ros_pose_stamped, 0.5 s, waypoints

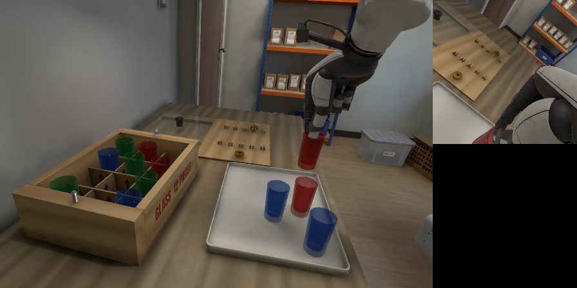R 384 -248 169, 1 0 -100, -10 -99 0, 0, tips 22 56 176, 24 74 178, 9 63 95, -14 58 85, -30 58 77. Base. Camera 626 284 376, -5 -91 -42, -100 3 6
pose: {position: {x: 0.3835, y: -0.2481, z: 0.1694}, orientation: {x: 0.999, y: -0.051, z: 0.006, w: 0.002}}
gripper: {position: 0.0000}
thumb: {thumb_x: 0.0217, thumb_y: 0.0555, thumb_z: 0.1762}
index: {index_x: 0.0243, index_y: 0.0744, index_z: 0.1780}
middle: {middle_x: 0.0092, middle_y: 0.0625, middle_z: 0.0954}
ring: {ring_x: -0.0139, ring_y: 0.0579, ring_z: 0.0848}
little: {little_x: -0.0304, little_y: 0.0581, little_z: 0.0767}
base: {forward: 0.0000, left: 0.0000, turn_left: 0.000}

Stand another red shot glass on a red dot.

pose: {position: {x: 0.4886, y: -0.2203, z: 0.1954}, orientation: {x: 0.999, y: 0.035, z: -0.002, w: -0.007}}
thumb: {thumb_x: 0.0234, thumb_y: 0.0695, thumb_z: 0.1709}
index: {index_x: 0.0265, index_y: 0.0607, index_z: 0.1726}
middle: {middle_x: 0.0092, middle_y: 0.0636, middle_z: 0.0889}
ring: {ring_x: -0.0148, ring_y: 0.0603, ring_z: 0.0803}
little: {little_x: -0.0306, little_y: 0.0595, little_z: 0.0726}
base: {forward: -0.0001, left: -0.0001, turn_left: 0.000}
